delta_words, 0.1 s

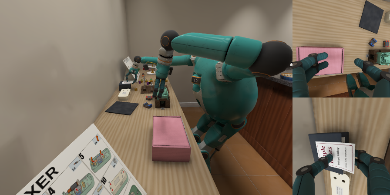R -178 393 1323, -38 93 0, 93 38 2, 40, tips 0 -29 145, 12 28 146, -12 28 147. L 42 230 590, -20 95 22, 7 -21 97, 60, tips 0 39 137, 12 -39 139, -12 -38 139. Base. Camera 479, -1 40 92, 100 3 0

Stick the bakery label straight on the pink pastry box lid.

R right 3 up 1 close 22t500512500i500488500m500488500 L open 1t500500500i500500500m500500500 B500500500
